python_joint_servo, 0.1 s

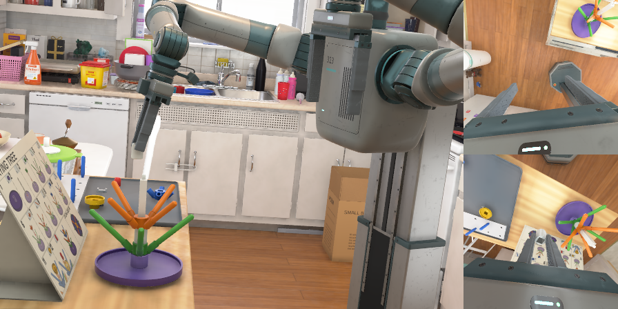R joints 104 36 -105 116 82 -76 -94, 598 -150 1142, 26 -1 -97, 8 100 2, 27. L joints 123 70 -87 124 119 -111 60, 403 380 1343, 0 0 -100, 0 -100 0, 128. Torso joints 859. Camera 1136 1488 1519, -43 -88 -22, -90 42 9
right.servo_j([1.817, 0.631, -1.840, 2.030, 1.431, -1.332, -1.637])
right.gripper.move(0.027)
left.servo_j([2.142, 1.226, -1.523, 2.168, 2.081, -1.930, 1.042])
left.gripper.move(0.128)
torso.move(0.859)

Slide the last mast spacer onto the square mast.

right.servo_j([1.817, 0.470, -1.801, 1.941, 1.463, -1.337, -1.646])
right.gripper.move(0.000)
left.servo_j([2.143, 1.227, -1.523, 2.168, 2.082, -1.930, 1.042])
